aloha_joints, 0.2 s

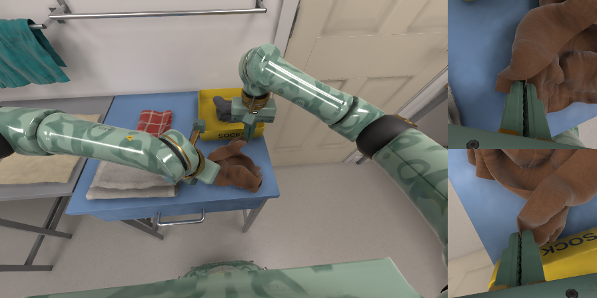R joints 74 24 -62 95 123 -138 -57, 499 -110 875, -8 2 -100, 14 99 1, 2. L joints 92 26 -102 128 75 -89 101, 408 18 848, 35 -25 -90, -57 -82 0, 2. Torso joints 258. Base. Head -5 55. Camera 172 -6 1281, 57 -5 -82, -9 -100 0
[1.599, 0.450, -1.782, 2.237, 1.304, -1.555, 1.762, 0.02, 1.288, 0.425, -1.086, 1.667, 2.139, -2.401, -0.999, 0.02, 0.258, 0.000, 0.000, 0.000, -0.087, 0.961]

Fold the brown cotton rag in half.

[1.599, 0.451, -1.782, 2.237, 1.304, -1.554, 1.760, 0.00, 1.290, 0.424, -1.087, 1.659, 2.145, -2.401, -1.002, 0.01, 0.258, 0.000, 0.000, 0.000, -0.087, 0.961]
